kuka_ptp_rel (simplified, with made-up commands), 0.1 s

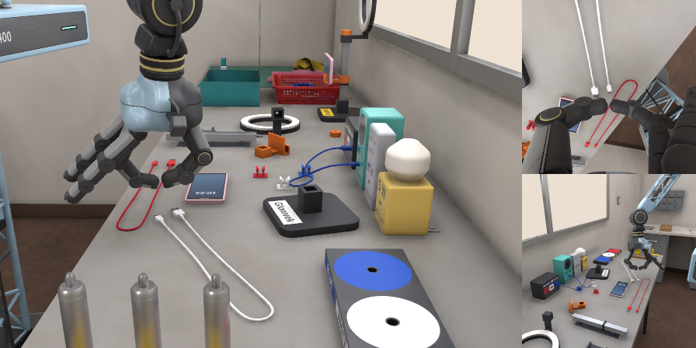R joints 66 54 51 133 -65 39 -172, 451 -132 65, -12 13 -98, -87 -50 4, 3, tips 0 -14 157, 30 125 157, 0 12 160, -30 125 157. Torso joints 576. Camera 721 -830 351, -15 93 -34, 99 16 1

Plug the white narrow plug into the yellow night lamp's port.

PTP_REL {A1 -0.61, A2 0.82, A3 -1.14, A4 -0.40, A5 -1.09, A6 -0.55, A7 0.46}
GRIP(3.2)
